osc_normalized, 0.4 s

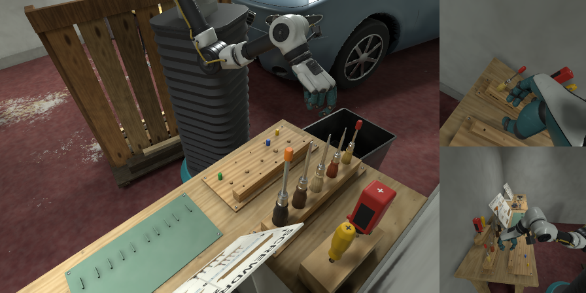R 551 -294 169, 7 -2 -100, 93 -36 7, 27, tips 15 26 124, 24 68 125, 6 67 125, -10 40 66, -22 39 59. Base. Camera 654 -923 598, -43 60 -68, 85 51 -9

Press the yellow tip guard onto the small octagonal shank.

[-0.279, 0.087, -0.198, 0.000, 0.000, 0.447, 0.44, 0.000, 0.000, 0.000, 0.000, 0.000, 0.000, 0.000, 0.000, 0.000, 0.000, 0.000, 0.000, 0.000, 0.000, 0.000, 0.000, 0.000, 0.000]
